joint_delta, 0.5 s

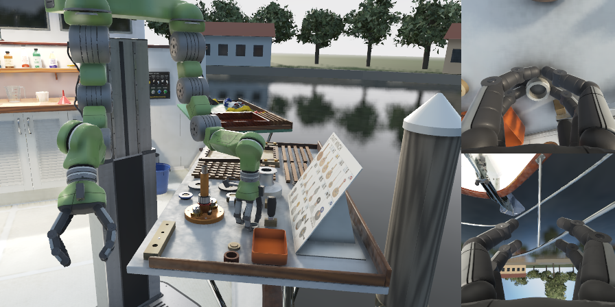R joints 33 -5 37 81 156 89 61, 554 -494 151, 54 -31 -79, 50 87 0, 54, tips 18 -35 146, 18 35 147, -18 35 147, -18 -35 147. L joints -18 15 15 66 140 119 83, 529 52 14, 1 0 -100, -26 97 0, 1, tips 18 12 142, 18 -6 139, -18 -25 146, -18 25 146. Torso joints 847. Base. Camera 1178 -772 549, -64 72 -28, 74 67 2

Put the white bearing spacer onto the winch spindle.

R501499500501500500499501t500500500i500500500m500500500r500500500 L501476568530424623425501t500499500i500500501m500522492r500479492 B500500500
